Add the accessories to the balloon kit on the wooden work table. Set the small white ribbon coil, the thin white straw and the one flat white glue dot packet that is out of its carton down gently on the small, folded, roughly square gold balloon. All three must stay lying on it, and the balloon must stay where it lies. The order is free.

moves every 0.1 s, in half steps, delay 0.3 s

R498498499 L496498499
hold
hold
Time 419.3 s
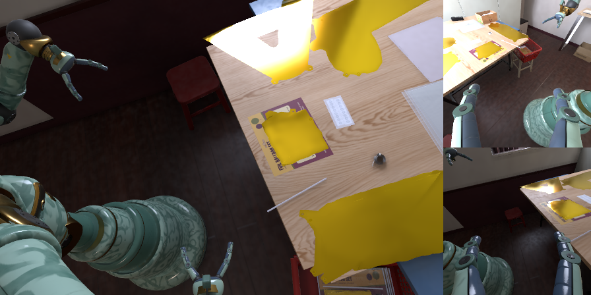C566 R477642250488538592599509509083t500451596i500549597e473565222 L406622346572554456447501415083t500550596i500451597e329633339

R496498499 L498500499
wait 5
R500498500501498498500t500501500i500499500
R507490504502492494500t500508499i500489497
R516482511504486493500t500512496i500488496
R526474518507478490500t500511494i500489493
R534470520509472484500t500510492i500488490
R538468521509468482500t500513491i500489491
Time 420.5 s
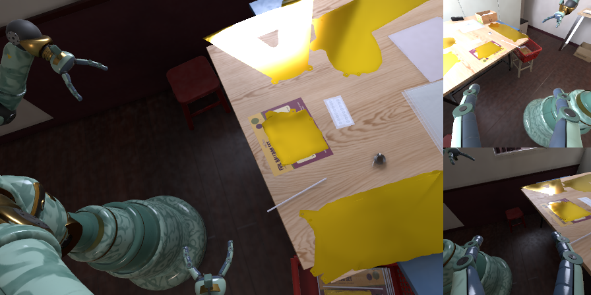C566 R479640251484537592599506515071t500458596i500539596e473564223 L406622346572554456447501415083t500550596i500451597e329633339

R537466523509468484500t500511493i500490494
R537466523509470484500t500508496i500490497
R535468523509472484500t500509498i500489499
R526474518508476488500t500511499i500498499
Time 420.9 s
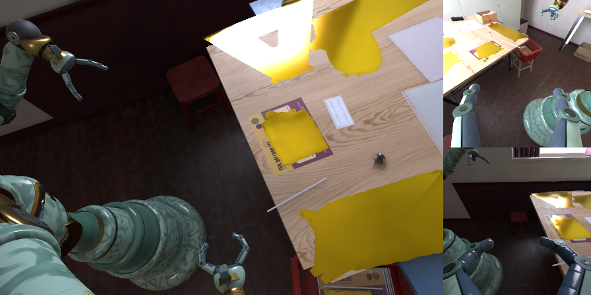C566 R487634256468534588593493537042t500473586i500526586e473563224 L406622346572554456447501415083t500550596i500451597e329633339

R518480511505482491500t500512498i500497498
R509488505t500503500i500495500
R501494502501498498500t500498501i500496501
Rt500498501i500496501
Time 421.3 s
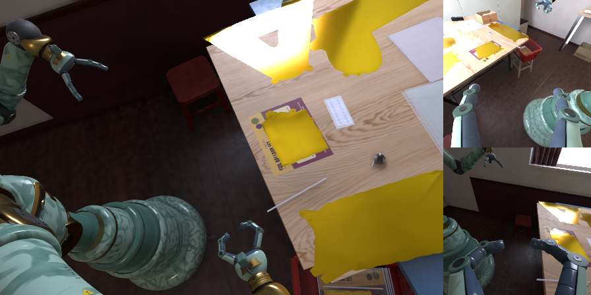C566 R493629259456533583584482552024t500485584i500519584e474565225 L406622347572554456447501415083t500550596i500451597e329633339

Rt500501500
Rt500501499i500496498
Rt500502500i500499500
R496498499t500501500i500496499
R494496498t500500501i500501501
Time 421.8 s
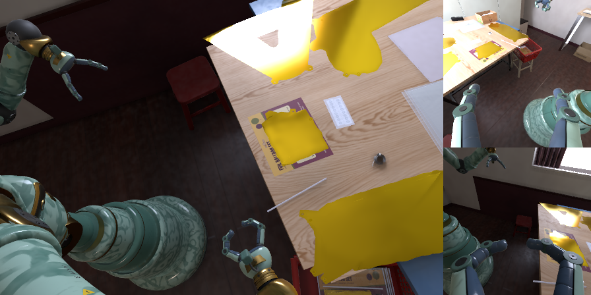C566 R494628260455533583583482552017t500485584i500513584e474565225 L406622347572554456447501415083t500550596i500451597e329633339

Rt500500501
R496498499
hold
hold
R496498499501498498500
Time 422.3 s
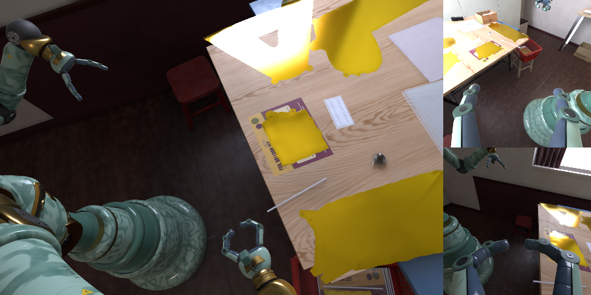C566 R494628260455533583583482552017t500486585i500513585e474564225 L406622347572554456447501415083t500550596i500451597e329633339

R492498498502494494500
R488500497503488488500
R481502494506480481500
R476502491508470473500
R470504487511460468500
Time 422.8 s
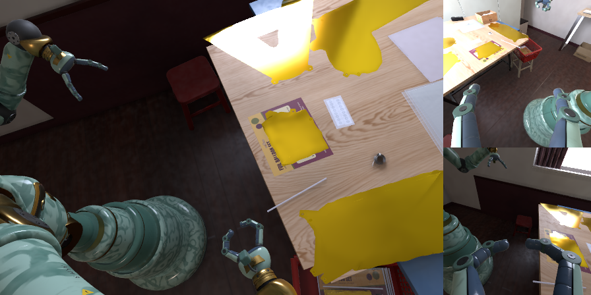C566 R493628260454533582581479555017t500486585i500513585e473564225 L406622346572554456447501415083t500550596i500451597e329633339

R465506484516450461500e495498490
R463508477520442454500e492498485
R465508471525432449500e491496487
R466510465530422446500e493494490
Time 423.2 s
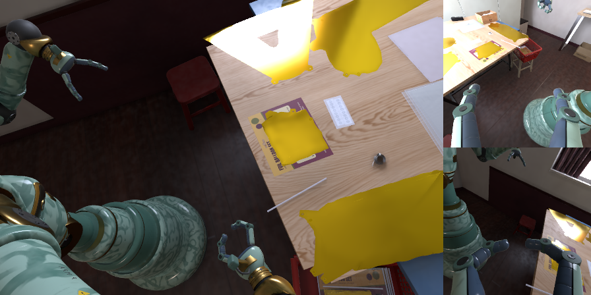C566 R488629257442539572559460570017t500486585i500513585e473563224 L406622347572554456447501415083t500550596i500451597e329633339

R472512461535414446500e493494490
R480512455539404447500e491496487
R490512449542394448500e490496485
R502514444546386451500e490496485
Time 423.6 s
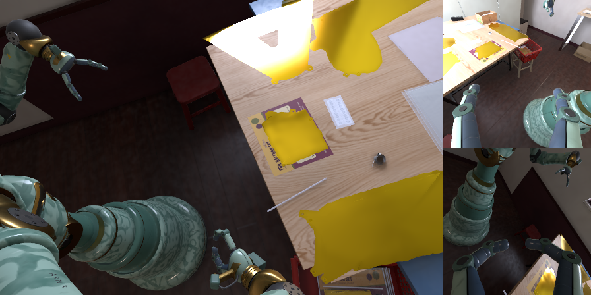C566 R481632250428552546499433574017t500486585i500514585e471562221 L406622347572554456447501415083t500550596i500451597e329633339

R514514444545376455500e489496482
R530512446540370457500e487500480
R548510456533370460500e487502480
R563508470524374459500e489506480
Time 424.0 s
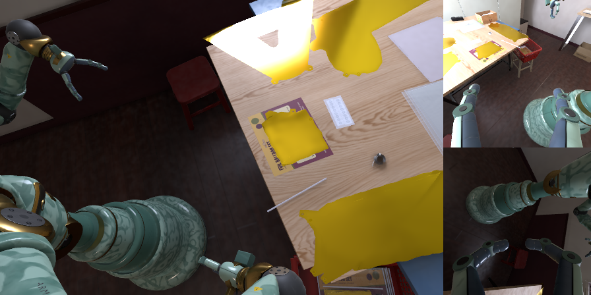C566 R480636239430571507432430520017t500486585i500514585e468561217 L406622346572554456447501415083t500550596i500451597e329633339

R574502488515384456500e490508478
R584496512510396451500e492514479
R587488536510408445500e494518479
R585476558512418437500e494520479
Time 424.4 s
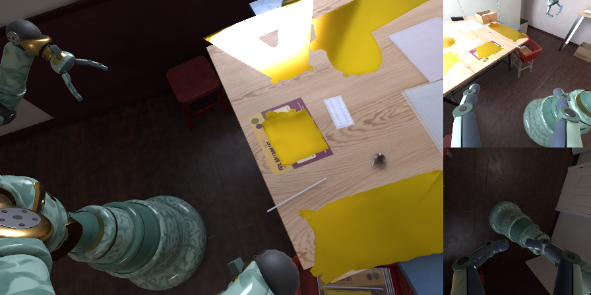C566 R493638231466590473435456438017t500486585i500514585e466562213 L406622347572554456447501415083t500550596i500451597e329633339

R580462575515428434500e495522482
R568448589519436435500e498522487
R554436595520442439500e499520489
R539428595521446442500e500520492
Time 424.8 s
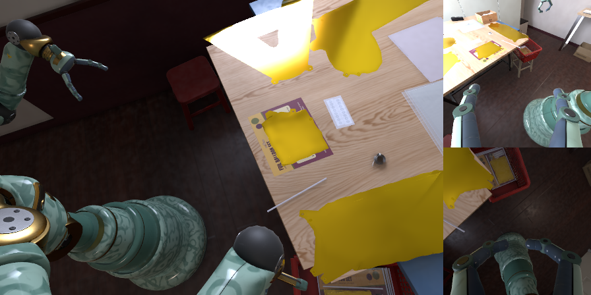C566 R512635240524594477476482404017t500486585i500514585e464566208 L406622347572554456447501415083t500550596i500451597e329633338

R524424588520452445500e500522492
R512424579517458451500e500520492
R503430568514462458500e501514496
R496438557513468464500e501512496
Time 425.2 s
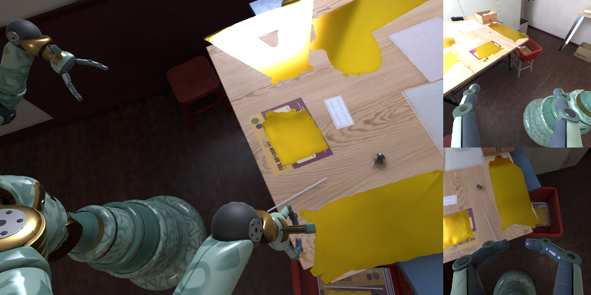C566 R524621261566575509515500401017t500486585i500514585e464570206 L406622347572554456447501415083t500550596i500451597e329633339

R491448543510476472500e502512499
R491460531506482479500
R492474519504488487500
R493488508
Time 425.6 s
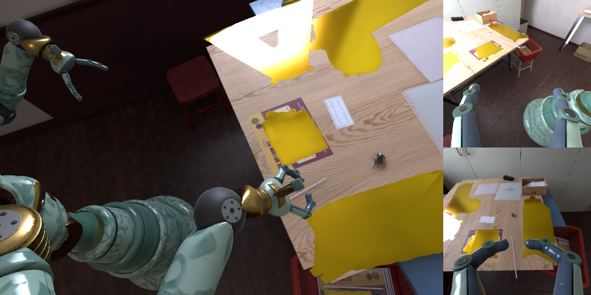C566 R525607276579551535540501408017t500486585i500514585e464573205 L406622347572554456447501415083t500550596i500451597e329633339

R496496501501500498500
hold
hold
hold
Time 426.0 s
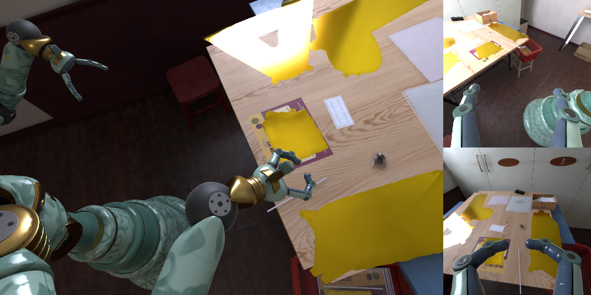C566 R524603279580544542546500411017t500486585i500514585e464573205 L406622347572554456447501415083t500550596i500451597e329633339

R498496499 L496502499
Re500510500 L496510499e490502507
R496496499e498516499 L498518499e486508513
Re496520499 L498524499e490516512
Re496522501 L498530499e491522508
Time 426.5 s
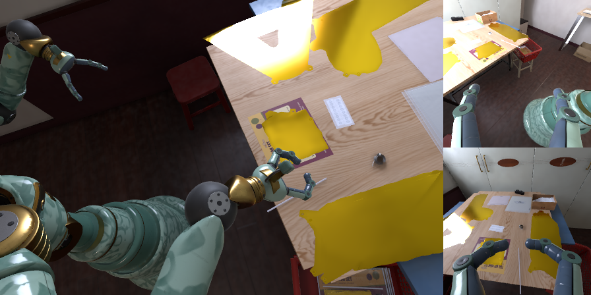C566 R524602279580544541546500411017t500486585i500514585e464574205 L406623346572554456447501415083t500550596i500451597e328633339

Re496526501 L496536499e491528508
Re496528501 L496538499e493532508
Re495530503 L498538499e495534509
Re495530503 L498538499e496534507
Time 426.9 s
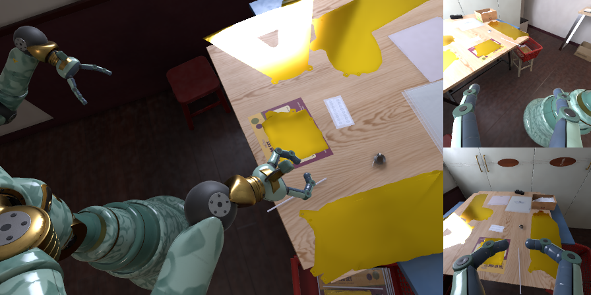C566 R524602279580544541546500411017t500486585i500514585e462578204 L406629347572554456447501415083t500550596i500451597e326638341

Re497528503 L496536499e496534507
Re497526503 L496534499e496532507
R499498498e499524504 L498530499e496528505
Re499520504 L498524499e496520505
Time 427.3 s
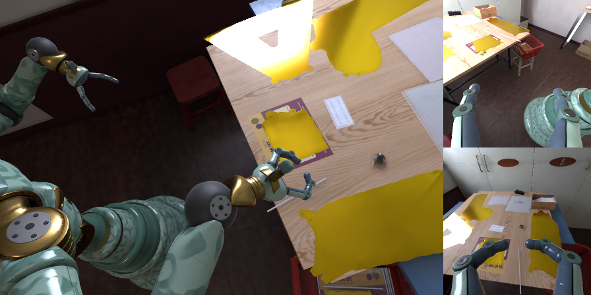C566 R524602279580544541546500411017t500486585i500514585e461584205 L406638347572554456447501415083t500550596i500451597e325645342

R496500499e501516502 L497518497e496514505
Re501512502 L497512497e497508503
hold
L498500499
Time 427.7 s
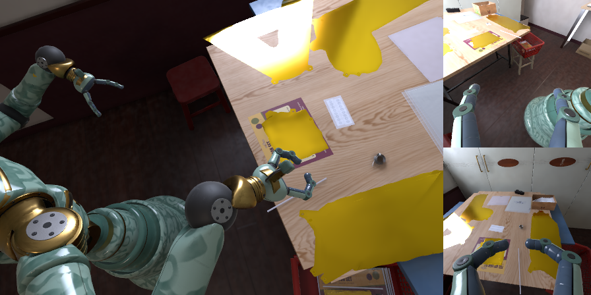C566 R524602279580544541546500411017t500486585i500514585e461589205 L406644347572554456447501415083t500550596i500451597e323650343

hold
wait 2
R498504499 L498504499
R498512499e501510502 L498512499e499512502
R498520499e499520504 L498522499e498522506
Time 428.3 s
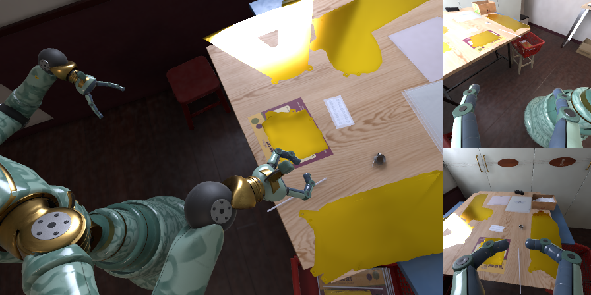C566 R524602279580544541546500411017t500486585i500514585e461589205 L406645347572554456447501415083t500550596i500451597e323650344

R498528499e499528504 L496530499e498530506
R498534499e499534504 L496534499e499536504
R498542499e499536504 L498542499e499542504
R498550499e499540504 L498550499e499546502
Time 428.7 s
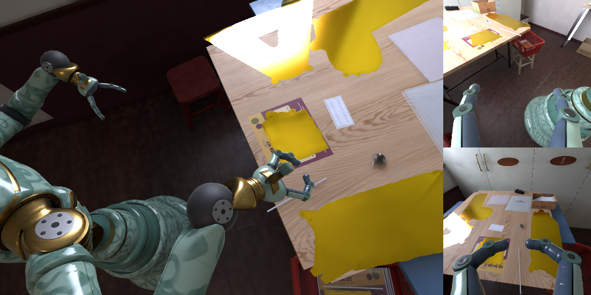C566 R524606279580544541546500411017t500486585i500514585e460593206 L406649347572554456447501415083t500550596i500451597e323654344

R496550499e499542504 L498552499e499546502
R496546499e499540504 L498548499e499546504
R498544499e499540504 L498546499e501546504
R498544499e499540504 L498542499e501544504
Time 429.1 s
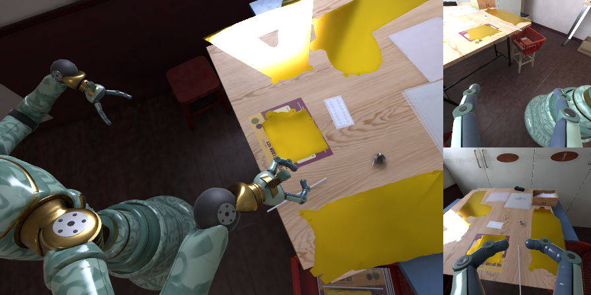C566 R524616280580544541546500411017t500486585i500514585e460601206 L406659347572554456447501415083t500550596i500451597e322664344

R498540499e499540504 L498538499e501542504
R499538498e499538504 L499540498e501542504
R499538498e499538504 L499540498e501542504
R496538499e499536504 L498538499498500499500e500542506
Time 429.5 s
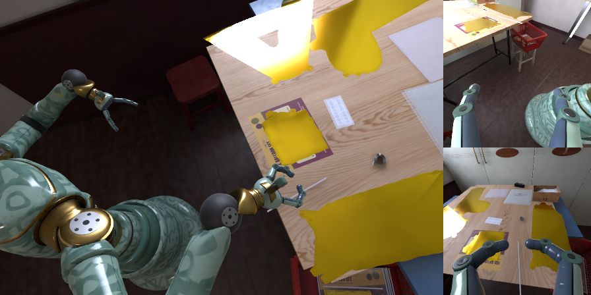C566 R524626280580544541546500411017t500486585i500514585e459609207 L406669347572554456447501415083t500550596i500451597e322673345

R496540499e498538506 L498540499e500542506
R498540499e498540506 L498540499500500500500e500544506
R498540499e498540506 L498542499e501546504
R498540499e498540506 L498542499e501544504
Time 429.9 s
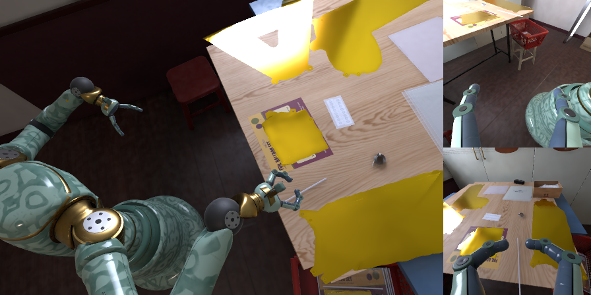C566 R524635280580544541546500411017t500486585i500514585e458617207 L406677347572553455447500415083t500550596i500451597e322682346

R498538499e498538506 L498540499e500544506
R499540498e498540506 L498540499e500544506
R498544499e498540506 L496542499e501546504
R496540499e498540506 L498540499e501544504
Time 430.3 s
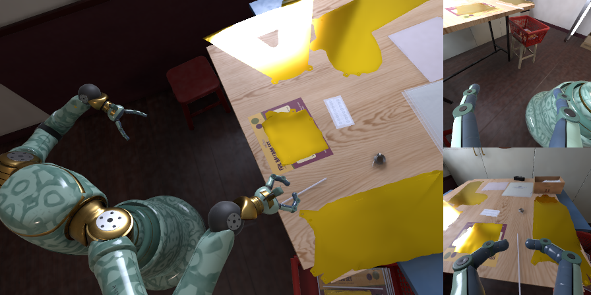C566 R524644280580544541546500411017t500486585i500514585e457625208 L406687347572554455447500415083t500550596i500451597e321692347

R496538499e496538505 L499542498e501542504
R499538498e496538505 L499538498e500542506
R499538498e498538506 L498538499e502544507
R498538499e498538506 L498538499e502542507
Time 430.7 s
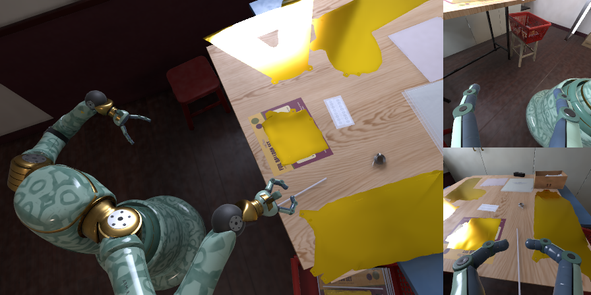C566 R524653280580544541546500411017t500486585i500514585e456634208 L406696347572554456447500415083t500550596i500451597e321701348

R498540499e498538506 L498540499e500542506
R498540499e498540506 L498542499e500544506
R499538498e496540505 L498540499e500544506
R497538497e496540505 L499538498e500544506
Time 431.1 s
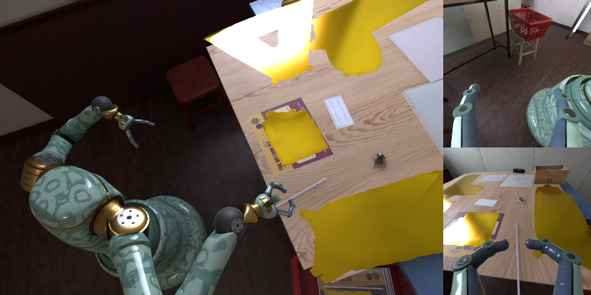C566 R524662280580544541546500411017t500486585i500514585e454642209 L406704347572554455447500415083t500550596i500451597e321710350

R497538497e496540505 L499538498e500542506
R499536498e496538507 L498536499e500542506
R499532498e494536507 L498532499e502542509
R497524497e493534508 L499524498e503538511
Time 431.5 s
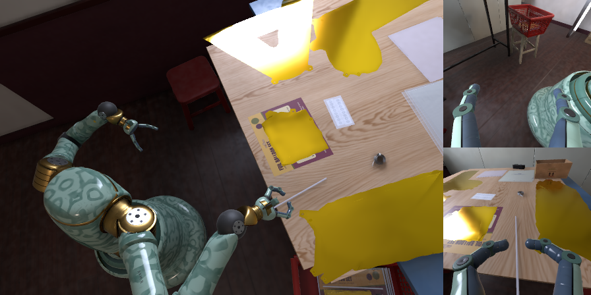C566 R524671280580544541546500411017t500486585i500514585e453651210 L406713347572554455447500415083t500550596i500451597e321719351

R496514499e496524505 L499516498e504526509
R499506498e499512502 Le501512502
L498502499
R499500498
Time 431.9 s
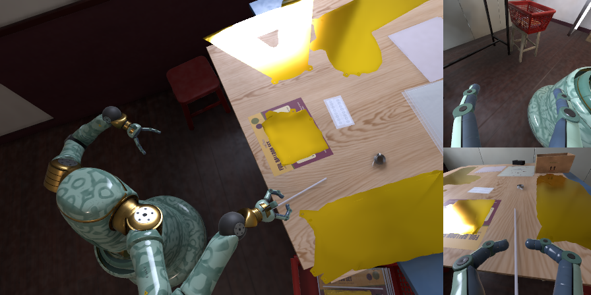C566 R524677279580544541546500411017t500486585i500514585e451657211 L406720347572554456447500415083t500550596i500451597e321727353

hold
hold
hold
hold
